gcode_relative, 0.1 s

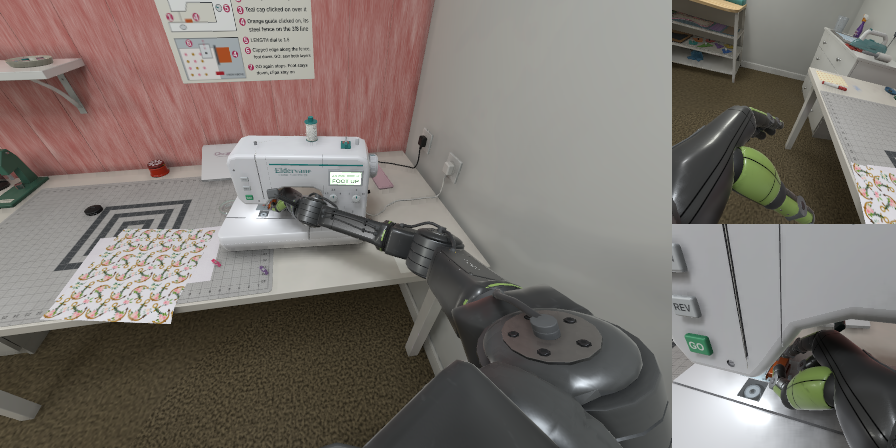R 718 -261 90, 55 40 -73, 77 -58 26, 0, tips 29 58 111, 22 91 127, 5 40 64, -10 38 59, -22 38 54. L 492 363 164, 77 -14 -62, -19 -98 -1, 96, tips 15 12 123, 21 -106 124, 4 -106 125, -13 -107 122, -28 -104 102. Base. Head -35 42. Camera 89 -48 596, 61 -43 -66, -58 -82 0

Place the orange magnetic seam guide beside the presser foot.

T1 G91 G1 X0.1 Y0.0 Z1.8 A0.0 B0.0 C0.0 S0.5
